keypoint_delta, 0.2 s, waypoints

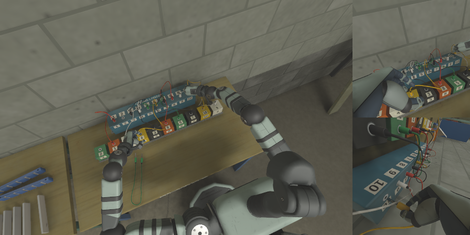R 15 940 691, -18 56 81, -98 -1 -21, 4, tips 14 28 104, 14 50 105, 5 38 54, -8 36 48. L -224 836 330, 50 81 30, 50 1 -87, 16, tips 13 -20 104, 13 -60 105, 5 -37 62, -8 -34 56. Base. Camera 1915, -6 89 46, 100 6 0

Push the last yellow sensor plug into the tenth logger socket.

R500504497495495502503495504t500504499i500495498m500500500r500499500 L500500500t500500500i500500500m500500499r500500500 B500500500
